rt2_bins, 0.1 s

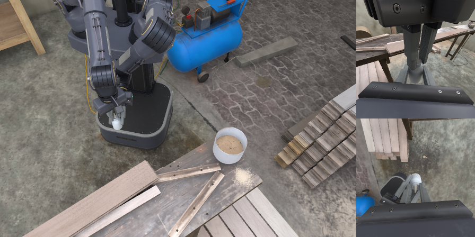R 518 138 128, 0 0 -100, 77 -64 0, 20. L 519 139 91, 91 16 -38, 17 -99 0, 35. Camera 1061 476 1013, -55 -9 -83, -20 98 3

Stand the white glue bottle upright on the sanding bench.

0 128 128 128 128 128 128 172 128 128 128 128 128 128 183
